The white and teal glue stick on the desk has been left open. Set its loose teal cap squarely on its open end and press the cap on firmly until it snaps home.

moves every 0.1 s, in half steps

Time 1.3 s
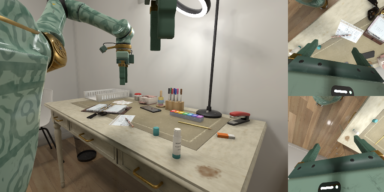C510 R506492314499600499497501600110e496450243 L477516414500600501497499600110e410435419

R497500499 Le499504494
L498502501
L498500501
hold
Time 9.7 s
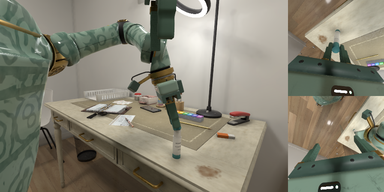C510 R506492314499600499497501600110e496451244 L524539352531595501496500600023e479461413

L504500500501500511500
L503502501501500522500
L504502498500500530500
L502502499498500530500
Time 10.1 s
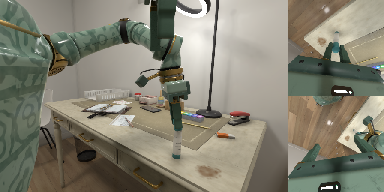C510 R506492314499600499497501600110e496451244 L525540352515599501496500600023e481461410

L499504498497500529500
L499504498499500523500
L500502500500500513500
hold
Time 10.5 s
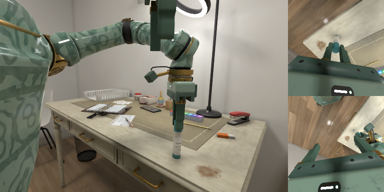C510 R506492314499600499497501600110e496451244 L525540352500600500496500600023e484462407

hold
L497506499500500500500
L496514500
L496518502e505516504
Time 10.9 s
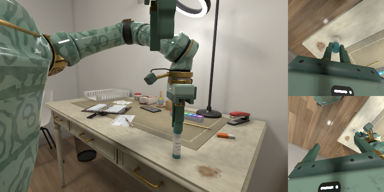C510 R506492314499600499497501600110e496451244 L524542352500600500496500600023e484463407

L498516501
L500514500
L499512498
L497510499
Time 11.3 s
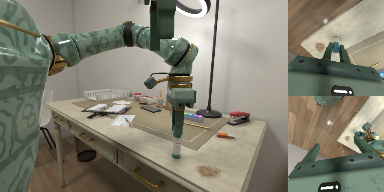C510 R506492314499600499497501600110e496451244 L525545352501600500496500600023e485465407

L498514501
L498516501
L497518499
L497520499
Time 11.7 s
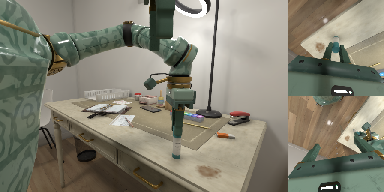C510 R505492314499600499497501600110e496451244 L524545352501600501496499600023e485465407

L498518501
L498510501
L498502501
L498494501
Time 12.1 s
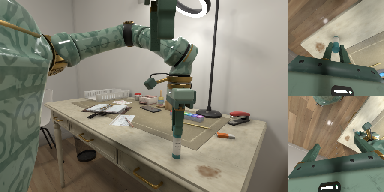C510 R506492314499600499497501600110e496451244 L525545352501600500496500600023e485465407

L497488499
L499488498
hold
hold
hold
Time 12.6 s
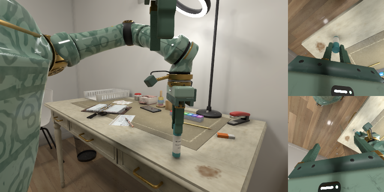C510 R506492314499600499497501600110e496451244 L525543352500600500496500600023e485464407

L498504501
L498510501
L498510501
L499504498500500500529
